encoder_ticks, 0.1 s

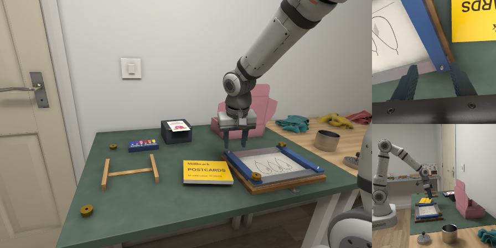R joints 5 8 127 -20 37 35, 474 -82 92, 15 -22 -96, 43 89 -13, 47. Torso joints 377. Camera 28 327 376, 84 -41 -35, -43 -90 4
2105,2134,3490,1824,2472,2446,47,377

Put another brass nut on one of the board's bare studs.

2002,2124,3512,1770,2463,2340,50,377
